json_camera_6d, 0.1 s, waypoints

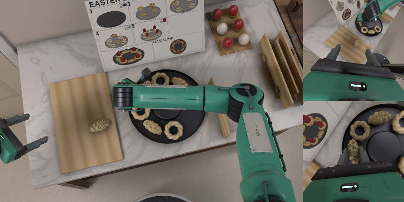R -30 -47 1179, 28 -15 95, 85 50 -17, 38. L -341 81 896, 55 -26 79, 68 70 -24, 81. Base. Camera 1149, -1 -32 -95
{"right": {"position": [-0.030, -0.047, 1.179], "rotation": [0.448, -0.853, -0.267, 0.848, 0.500, -0.174], "gripper": 0.038}, "left": {"position": [-0.341, 0.081, 0.896], "rotation": [0.493, -0.666, -0.559, 0.676, 0.698, -0.236], "gripper": 0.081}, "base": [0.000, 0.000, 0.000]}

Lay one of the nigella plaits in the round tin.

{"right": {"position": [-0.031, -0.043, 1.185], "rotation": [0.442, -0.858, -0.261, 0.850, 0.494, -0.183], "gripper": 0.034}, "left": {"position": [-0.341, 0.081, 0.897], "rotation": [0.494, -0.666, -0.559, 0.676, 0.698, -0.236], "gripper": 0.081}, "base": [0.000, 0.000, 0.000]}
